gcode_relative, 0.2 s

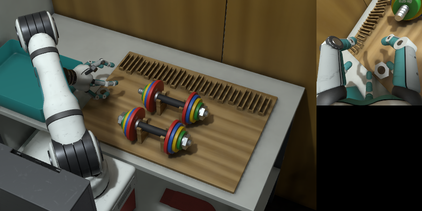R 604 282 93, 75 -43 -50, -43 25 -87, 102, tips 0 -59 147, 56 -18 147, 35 47 147, -35 47 147, -56 -18 147. Base. Camera -482 -537 1354, 60 33 -73, 45 -89 -3

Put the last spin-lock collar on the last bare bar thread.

G91 G1 X-2.8 Y-0.3 Z-7.6 A0.0 B0.0 C0.4 S101.9
